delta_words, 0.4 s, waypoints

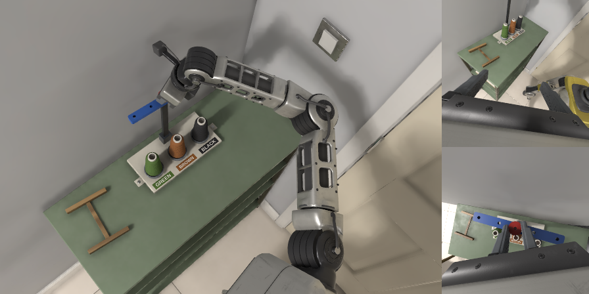R -54 896 538, -38 91 18, 42 0 91, 24. L -152 902 -20, 29 62 73, 94 -4 -34, 110. Camera 1179, 9 91 41, 100 -10 0

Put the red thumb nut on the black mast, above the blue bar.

R left 1 down 1 near 1 cw 51 close 8 L right 0 tipaway 0
